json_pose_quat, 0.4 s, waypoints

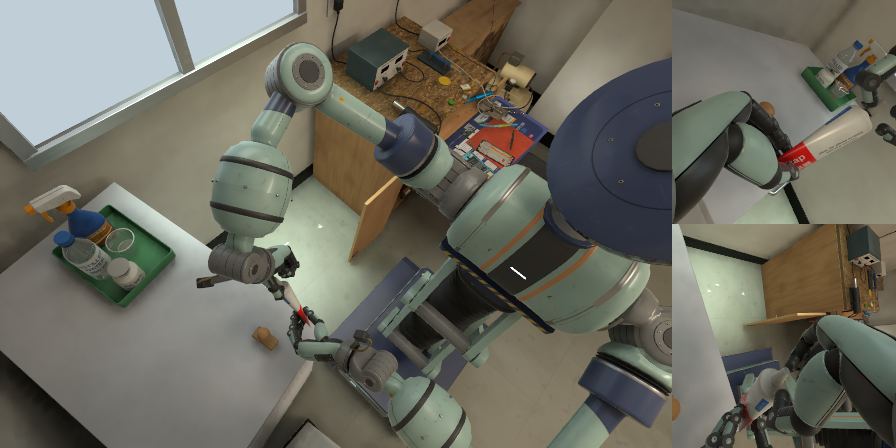R 405 -327 1032, -3 50 -87, -76 -58 -30, 13, tips 17 27 106, 17 66 108, 7 44 74, -10 40 66. L 413 -271 952, -41 -81 -41, -91 36 20, 7, tips 16 -35 125, 21 -57 126, 4 -56 125, -12 -51 121. Camera 557 -120 1785, -39 -27 -88, -68 72 8
{"right": {"position": [0.405, -0.327, 1.032], "rotation": [0.227, -0.880, 0.401, 0.120], "gripper": 0.013, "thumb": [0.017, 0.027, 0.106], "index": [0.017, 0.066, 0.108], "middle": [0.007, 0.044, 0.074], "ring": [-0.010, 0.040, 0.066]}, "left": {"position": [0.413, -0.271, 0.952], "rotation": [0.492, 0.518, -0.661, 0.230], "gripper": 0.007, "thumb": [0.016, -0.035, 0.125], "index": [0.021, -0.057, 0.126], "middle": [0.004, -0.056, 0.125], "ring": [-0.012, -0.051, 0.121]}}

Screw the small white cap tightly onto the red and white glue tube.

{"right": {"position": [0.405, -0.329, 1.031], "rotation": [0.255, -0.967, 0.017, 0.019], "thumb": [0.018, 0.027, 0.106], "ring": [-0.010, 0.040, 0.065]}, "left": {"rotation": [0.492, 0.517, -0.661, 0.231], "gripper": 0.000, "thumb": [0.019, -0.054, 0.119], "index": [0.020, -0.043, 0.120], "ring": [-0.012, -0.050, 0.120]}}
